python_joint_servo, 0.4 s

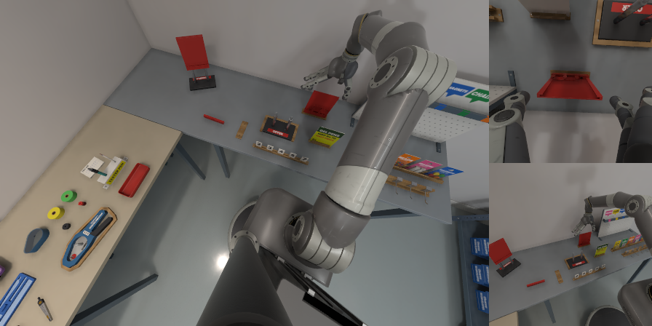R joints -6 51 11 61 -32 80 -106, 751 136 182, 0 0 -100, -16 99 0, 151, tips 0 -88 176, 30 124 157, 0 85 178, -30 123 158. Torso joints 824. Base. Camera -12 185 817, 31 18 -93, 50 -87 0
arm.servo_j([-0.096, 0.899, 0.190, 1.071, -0.561, 1.402, -1.850])
arm.gripper.move(0.151)
arm.move_thumb(0.000, -0.088, 0.176)
arm.move_index(0.030, 0.124, 0.157)
arm.move_middle(0.000, 0.085, 0.178)
arm.move_ring(-0.030, 0.123, 0.158)
torso.move(0.824)
base.move(0.000, 0.000, 0.000)

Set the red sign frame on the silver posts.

arm.servo_j([-0.094, 0.923, 0.193, 1.087, -0.552, 1.354, -1.836])
arm.gripper.move(0.137)
arm.move_thumb(0.000, -0.082, 0.176)
arm.move_index(0.030, 0.125, 0.157)
arm.move_middle(0.000, 0.078, 0.178)
arm.move_ring(-0.030, 0.124, 0.158)
